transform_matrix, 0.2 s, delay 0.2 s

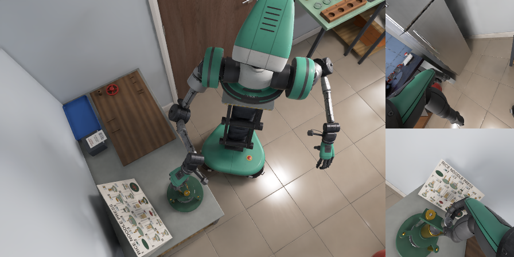R 542 -273 294, 1 -1 -100, 70 -71 1, 21, tips 14 29 124, 23 64 125, 6 65 125, -10 41 57, -22 41 51. L 226 442 120, -1 -1 -100, -98 -18 2, 96, tips 15 12 123, 21 -101 126, 4 -106 126, -13 -107 122, -28 -104 102. Base. Camera 767 -99 1609, -37 -12 -92, -19 98 -5
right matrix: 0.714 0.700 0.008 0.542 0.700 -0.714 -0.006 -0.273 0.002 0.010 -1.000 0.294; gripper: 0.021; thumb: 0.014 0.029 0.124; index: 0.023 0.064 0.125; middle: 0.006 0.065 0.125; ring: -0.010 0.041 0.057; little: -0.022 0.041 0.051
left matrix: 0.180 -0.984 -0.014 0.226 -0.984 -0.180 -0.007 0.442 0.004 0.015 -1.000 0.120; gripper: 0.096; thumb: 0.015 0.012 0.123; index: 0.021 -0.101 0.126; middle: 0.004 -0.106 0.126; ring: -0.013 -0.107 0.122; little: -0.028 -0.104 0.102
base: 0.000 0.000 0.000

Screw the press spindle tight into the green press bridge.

right matrix: 0.726 0.687 0.001 0.542 0.687 -0.726 -0.011 -0.274 -0.007 0.008 -1.000 0.295; gripper: 0.006; thumb: 0.016 0.042 0.121; index: 0.023 0.059 0.123; middle: 0.006 0.059 0.123; ring: -0.010 0.042 0.056; little: -0.021 0.042 0.051
left matrix: 0.180 -0.984 -0.014 0.226 -0.984 -0.180 -0.007 0.441 0.004 0.015 -1.000 0.121; index: 0.021 -0.105 0.125
